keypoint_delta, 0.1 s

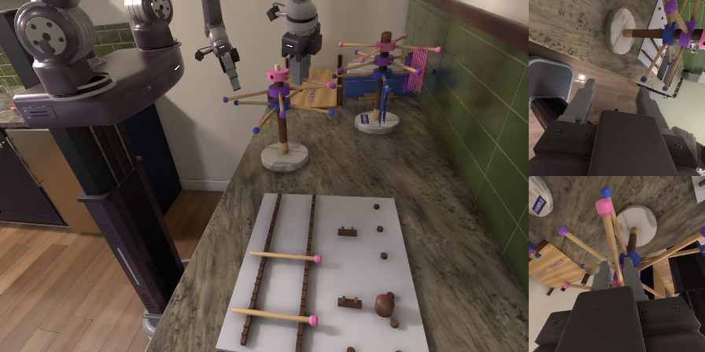R 67 233 773, -3 94 33, -61 25 -76, 23. L -137 304 1034, 28 64 -71, 3 -75 -66, 66. Base. Camera 508, -6 57 82, 99 11 0

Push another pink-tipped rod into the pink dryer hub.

R500499499501500501501500501 B500500500
